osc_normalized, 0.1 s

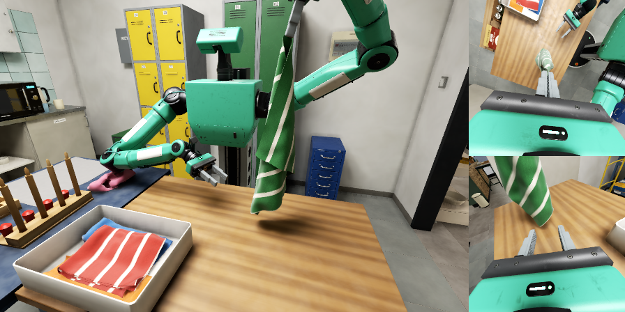R 416 92 137, 35 87 -34, 93 -38 -1, 46. L 451 302 593, 5 -24 -97, -98 -20 0, 2. Base. Camera 1081 338 516, -89 -25 -38, -27 96 0

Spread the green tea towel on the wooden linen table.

[0.000, 0.000, 0.000, 0.000, 0.000, 0.000, 0.16, 0.000, 0.000, 0.000, 0.000, 0.000, 0.000, 1.00, 0.000, 0.000, 0.000]
